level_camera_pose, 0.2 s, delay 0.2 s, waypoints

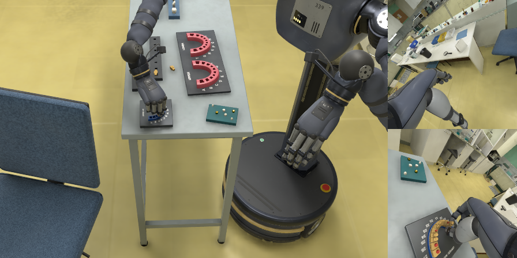R -86 1135 1074, 3 100 -4, 62 -5 -79, 3, tips 16 34 124, 16 60 126, 7 44 69, -10 41 61, -22 40 55. L 287 844 701, 0 100 0, 73 0 69, 96, tips 15 12 123, 21 -106 124, 4 -106 125, -13 -107 122, -28 -104 102. Base. Camera 1178, 2 75 66, 100 -3 0
R479784519503600496562495421003t500500500i500500500m500500500r500500500l500500500 L572711425500600500573500569096t500500500i500500500m500500500r500500500l500500500 B500500500

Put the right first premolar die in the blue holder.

R479784519503600496562495421000t501503499i500497499m500500499l501500498 L571711425
